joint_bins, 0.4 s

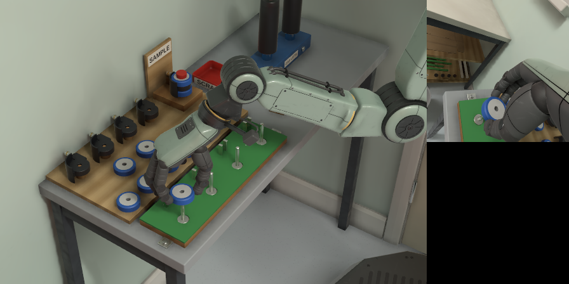R joints -27 9 107 3 -79 -4, 552 276 100, 0 0 -100, 85 53 0, 41, tips 20 26 148, 31 86 150, 8 87 149, -13 51 68. Torso joints 632. Base. Camera 195 1219 1071, 23 -73 -64, -96 -29 0

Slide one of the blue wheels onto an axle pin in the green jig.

128 126 125 128 133 128 60 128 128 128 128 128 128 128 128 128 128 128 128 128 128 128 128
